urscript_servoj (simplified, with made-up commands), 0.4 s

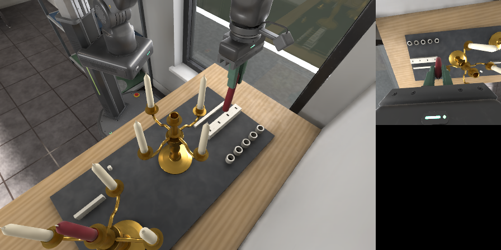R joints 24 49 36 0 90 3, 651 -333 391, 8 -4 -100, -45 -89 0, 16. Torso joints 468. Camera 649 -738 742, -16 54 -83, 94 33 4
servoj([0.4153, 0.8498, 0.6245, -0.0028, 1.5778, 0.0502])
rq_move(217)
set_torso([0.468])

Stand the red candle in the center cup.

servoj([0.5470, 0.7553, 0.6967, 0.0063, 1.6027, -0.0801])
rq_move(254)
